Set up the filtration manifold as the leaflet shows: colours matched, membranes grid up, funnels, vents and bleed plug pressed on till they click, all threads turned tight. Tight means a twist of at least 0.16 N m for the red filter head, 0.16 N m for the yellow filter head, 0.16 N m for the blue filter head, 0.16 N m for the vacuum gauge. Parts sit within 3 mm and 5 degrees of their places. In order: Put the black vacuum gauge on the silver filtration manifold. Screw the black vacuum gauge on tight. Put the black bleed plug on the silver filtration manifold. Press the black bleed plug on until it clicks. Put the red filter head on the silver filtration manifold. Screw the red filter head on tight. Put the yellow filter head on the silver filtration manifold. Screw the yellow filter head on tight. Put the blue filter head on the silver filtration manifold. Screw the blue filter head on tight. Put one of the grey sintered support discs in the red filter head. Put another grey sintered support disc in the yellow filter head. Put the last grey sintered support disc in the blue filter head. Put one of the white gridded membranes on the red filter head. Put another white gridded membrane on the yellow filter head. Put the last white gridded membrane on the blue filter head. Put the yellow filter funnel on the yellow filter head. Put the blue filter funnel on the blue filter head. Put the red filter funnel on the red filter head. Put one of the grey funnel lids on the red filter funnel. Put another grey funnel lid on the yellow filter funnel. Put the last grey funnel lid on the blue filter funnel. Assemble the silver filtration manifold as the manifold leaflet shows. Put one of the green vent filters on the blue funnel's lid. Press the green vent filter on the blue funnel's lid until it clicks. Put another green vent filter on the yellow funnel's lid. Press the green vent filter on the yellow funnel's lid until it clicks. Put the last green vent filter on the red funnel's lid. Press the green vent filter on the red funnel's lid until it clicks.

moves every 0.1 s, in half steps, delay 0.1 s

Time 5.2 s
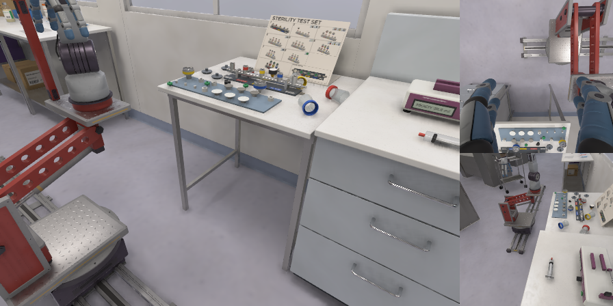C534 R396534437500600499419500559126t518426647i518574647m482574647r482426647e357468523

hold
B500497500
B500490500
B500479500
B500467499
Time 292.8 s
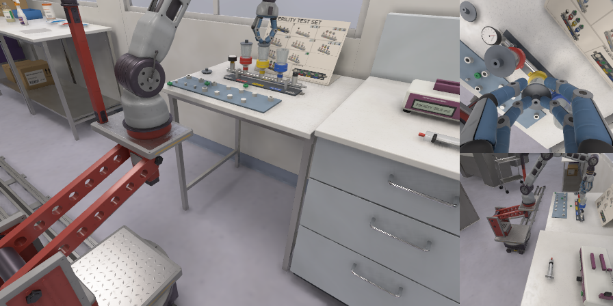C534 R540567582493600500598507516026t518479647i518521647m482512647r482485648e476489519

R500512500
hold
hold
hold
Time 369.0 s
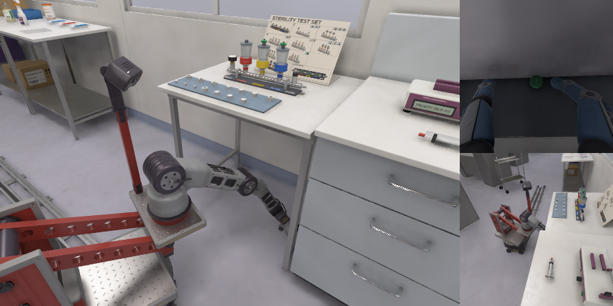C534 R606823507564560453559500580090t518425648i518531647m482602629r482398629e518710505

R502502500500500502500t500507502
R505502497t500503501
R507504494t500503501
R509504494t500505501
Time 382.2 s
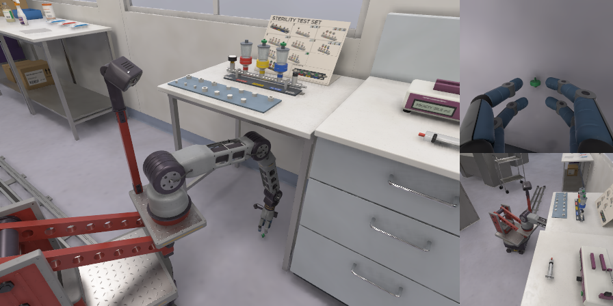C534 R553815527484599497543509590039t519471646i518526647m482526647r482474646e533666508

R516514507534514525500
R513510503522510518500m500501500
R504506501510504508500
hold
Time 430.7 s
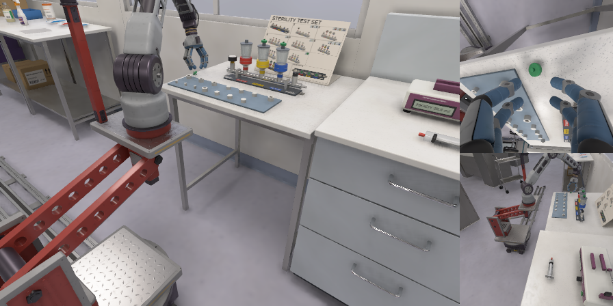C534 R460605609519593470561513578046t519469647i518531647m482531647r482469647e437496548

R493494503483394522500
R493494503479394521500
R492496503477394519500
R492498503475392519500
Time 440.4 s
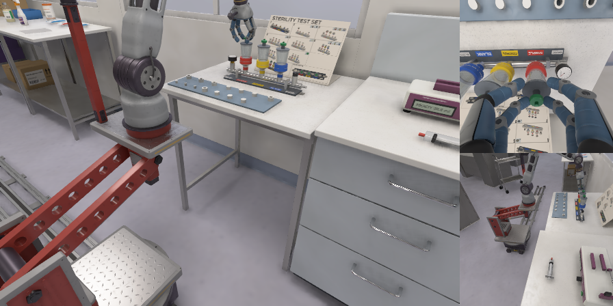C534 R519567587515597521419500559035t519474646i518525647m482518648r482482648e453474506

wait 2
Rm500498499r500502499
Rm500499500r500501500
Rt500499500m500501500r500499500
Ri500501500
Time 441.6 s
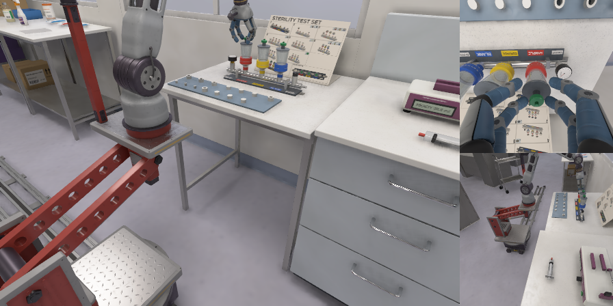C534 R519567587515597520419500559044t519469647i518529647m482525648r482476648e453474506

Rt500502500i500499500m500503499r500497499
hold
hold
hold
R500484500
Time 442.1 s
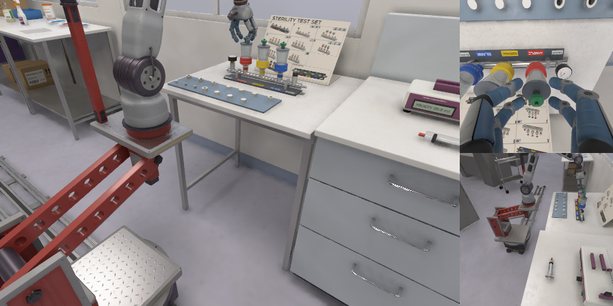C534 R519567587515597520419500559041t519471647i518529647m482529646r482472646e453474506

R502468498
R513466492
R525482483
R529494480
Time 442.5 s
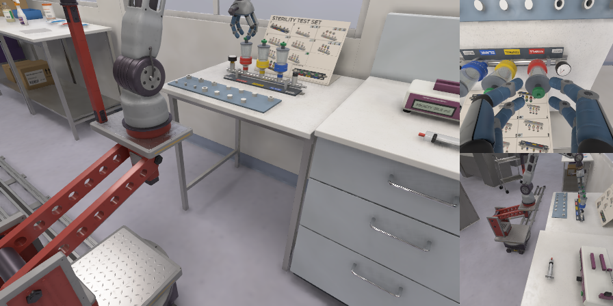C534 R521562586515597521419500559041t519471647i518529647m482529646r482472646e453474505

R525500483
R516508490
R505512497
R500514500
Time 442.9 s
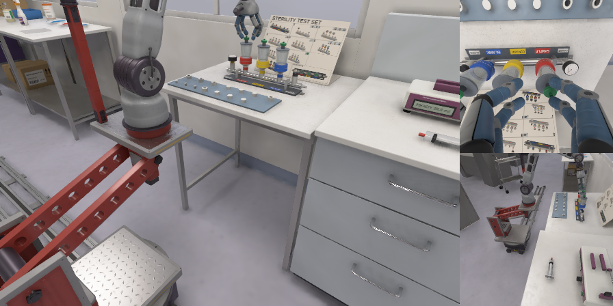C534 R524563584515597521419500559041t519471647i518529647m482528646r482472646e454474504

R500516500m500500501
R500520500
R500524498
R500530498
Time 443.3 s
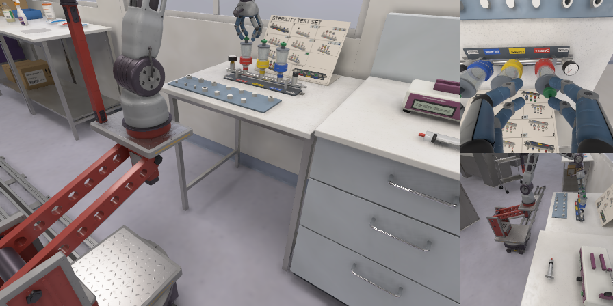C534 R524564584515596522419499559041t519471647i518529647m482528645r482472646e454474504

R500532498m500501503
R500532498494500501500
Rm500502505
R503530496
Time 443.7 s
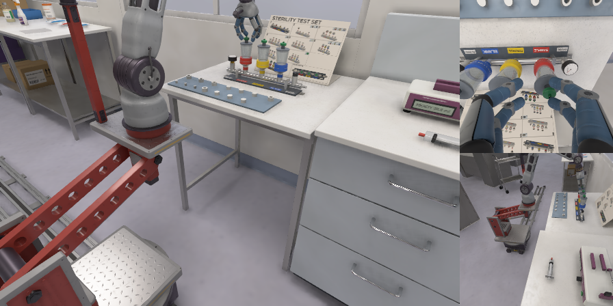C534 R524564584514596524419498559041t519471647i518529647m482527644r482472646e454474504

Rm500503506
hold
R500520498t500496500i500504500m500508506r500496500
R500504498t500493500i500508500m500513505r500492500
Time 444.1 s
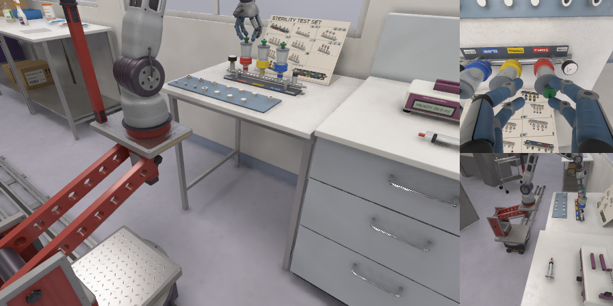C534 R524563584514596524419497559042t519471647i518529647m482528645r482471646e454474504

R499484496t500490500i500511500m500519504r500489500
R493464493t500489500i500512500m500525502r500488500
R477450477t500488500i500512500m500519499r500488500
R455454449t500490500i500510500m500506497r500490500
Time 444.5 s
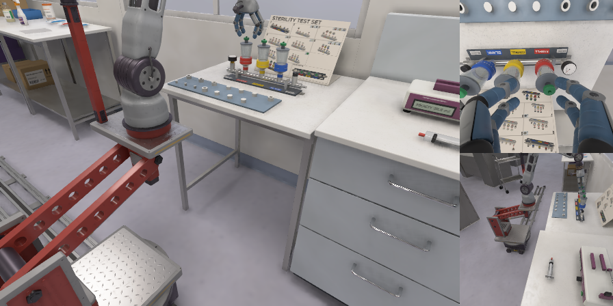C534 R523557582514597521419499559068t519458647i518542647m482550649r482459647e452473502

R436468426m500499497
R429482419
R434492426m500498499
R442496437
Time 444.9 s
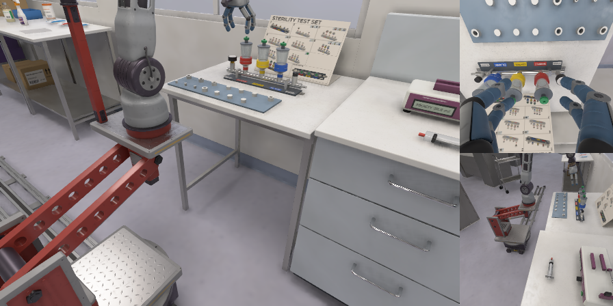C534 R508553565515597521419500559080t519452647i518548647m482548646r482452646e438468487

R462498456
R481500479
hold
hold
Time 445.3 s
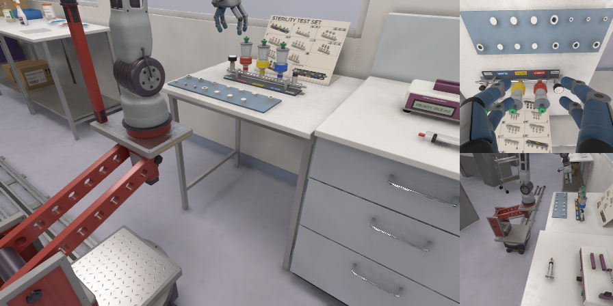C534 R504553561515597520419500559080t519452647i518548647m482548646r482452646e433467481

hold
hold
hold
hold
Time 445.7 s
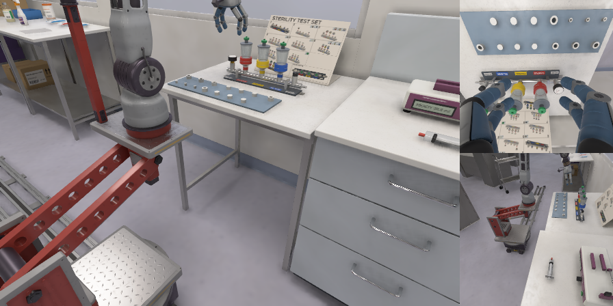C534 R504553561514597520419500559080t519452647i518548647m482548646r482452646e433467482

hold
hold
hold
hold
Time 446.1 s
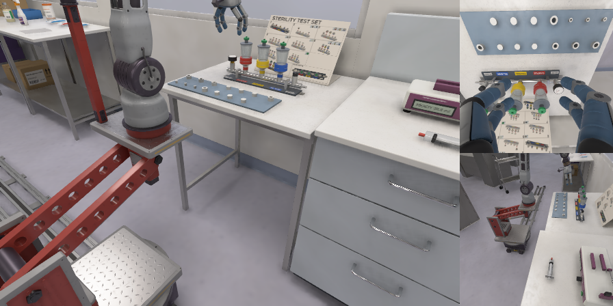C534 R504553561514597520419500559080t519452647i518548647m482548646r482452646e433467482

done
